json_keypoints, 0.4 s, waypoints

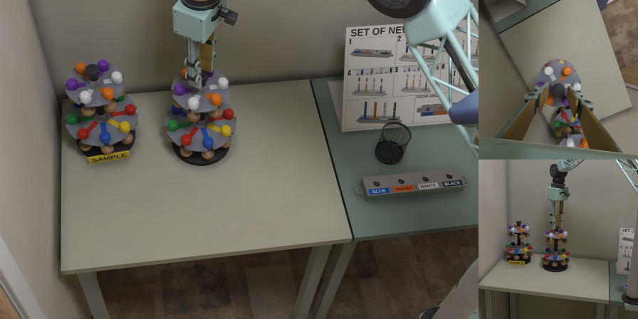R 670 635 1080, 0 0 -100, -83 56 0, 50. Camera -424 761 2296, 55 -12 -82, -15 -99 5
{"arm": {"points": [670.6, 635.4, 1200.2, 699.4, 615.9, 1080.1, 641.4, 654.7, 1080.2]}}

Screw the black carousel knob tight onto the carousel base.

{"arm": {"points": [668.0, 635.3, 1228.7, 696.9, 615.8, 1108.6, 638.7, 654.7, 1108.7]}}
